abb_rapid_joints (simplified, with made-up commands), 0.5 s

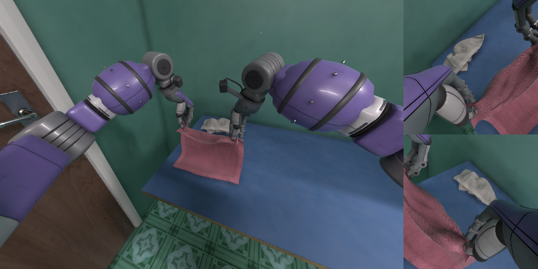R joints 123 18 -75 81 71 -88 54, 593 8 925, -27 4 -96, 95 14 -26, 4, tips 16 41 123, 20 60 125, 4 60 124, -13 57 122. L joints 111 38 -54 77 72 -92 11, 620 203 924, -27 3 -96, -89 37 26, 0, tips 16 -44 122, 21 -59 125, 4 -59 124, -12 -56 122. Torso joints 304. Base. Head 14 36. Camera 203 22 1202, 79 20 -58, 25 -97 0
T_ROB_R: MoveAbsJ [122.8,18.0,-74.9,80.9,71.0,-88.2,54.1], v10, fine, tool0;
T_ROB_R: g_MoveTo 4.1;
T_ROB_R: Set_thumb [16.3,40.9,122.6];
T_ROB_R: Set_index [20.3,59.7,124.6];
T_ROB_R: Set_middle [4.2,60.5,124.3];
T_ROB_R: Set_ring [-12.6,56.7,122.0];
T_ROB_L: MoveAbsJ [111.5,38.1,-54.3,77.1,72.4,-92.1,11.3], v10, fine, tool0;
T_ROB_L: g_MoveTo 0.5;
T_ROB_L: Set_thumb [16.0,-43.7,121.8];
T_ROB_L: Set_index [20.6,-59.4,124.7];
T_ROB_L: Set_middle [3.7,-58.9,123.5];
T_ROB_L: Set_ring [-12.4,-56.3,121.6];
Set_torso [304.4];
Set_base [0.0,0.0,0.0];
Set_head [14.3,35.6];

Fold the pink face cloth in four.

T_ROB_R: MoveAbsJ [122.6,17.9,-75.0,80.4,70.7,-87.8,53.7], v10, fine, tool0;
T_ROB_R: g_MoveTo 0.0;
T_ROB_R: Set_thumb [16.8,52.4,118.1];
T_ROB_R: Set_index [20.7,50.2,121.4];
T_ROB_R: Set_middle [4.4,58.2,122.9];
T_ROB_R: Set_ring [-12.6,57.2,122.0];
T_ROB_L: MoveAbsJ [111.4,37.9,-54.3,76.7,72.2,-91.7,11.0], v10, fine, tool0;
T_ROB_L: g_MoveTo 0.0;
T_ROB_L: Set_thumb [17.1,-52.0,118.6];
T_ROB_L: Set_index [20.2,-51.0,121.7];
T_ROB_L: Set_middle [3.9,-57.6,123.5];
Set_base [0.0,0.2,0.0];
Set_head [14.5,35.5];
